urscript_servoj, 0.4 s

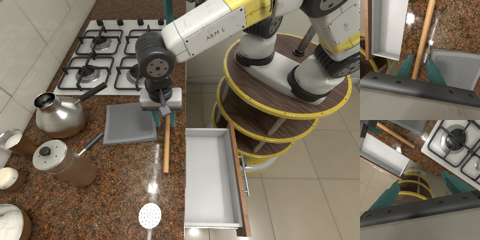R joints 3 -2 0 103 -9 78 -1, 457 -233 565, 0 0 -100, 0 -100 0, 110. L joints -30 47 -5 70 -5 67 74, 654 -116 373, 0 0 -100, 72 -69 0, 36. Camera 830 151 881, -36 -40 -84, -72 69 -2
servoj([0.0515, -0.0335, -0.0020, 1.8039, -0.1631, 1.3643, -0.0211]) # right
rq_move(0) # right
servoj([-0.5252, 0.8222, -0.0915, 1.2148, -0.0859, 1.1778, 1.2985]) # left
rq_move(171) # left

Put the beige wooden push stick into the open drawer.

servoj([-0.5174, 0.8655, -0.0948, 1.2745, -0.0850, 1.0739, 1.2987]) # left
